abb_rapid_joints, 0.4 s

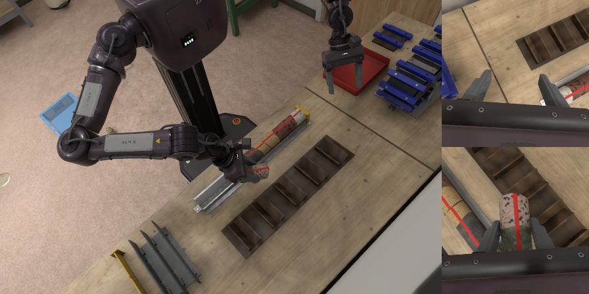R joints 56 60 -65 113 -59 -14 -106, 500 -144 117, 33 40 -85, 83 -56 6, 47. L joints 96 77 -102 119 -48 -8 -83, 516 246 177, 49 -30 -82, -52 -85 -1, 76. Torso joints 718. Base. Camera 861 -377 982, -49 22 -84, 64 75 -18
T_ROB_R: MoveAbsJ [56.5,59.5,-65.0,112.7,-59.5,-13.9,-105.9], vmax, fine, tool0;
T_ROB_R: g_MoveTo 46.9;
T_ROB_L: MoveAbsJ [95.7,77.3,-102.3,119.4,-48.5,-8.1,-83.0], vmax, fine, tool0;
T_ROB_L: g_MoveTo 75.9;
Set_torso [718.4];
Set_base [0.0,0.0,0.0];

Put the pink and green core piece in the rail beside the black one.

T_ROB_R: MoveAbsJ [56.7,66.0,-64.9,109.8,-59.4,-1.4,-127.1], vmax, fine, tool0;
T_ROB_R: g_MoveTo 34.3;
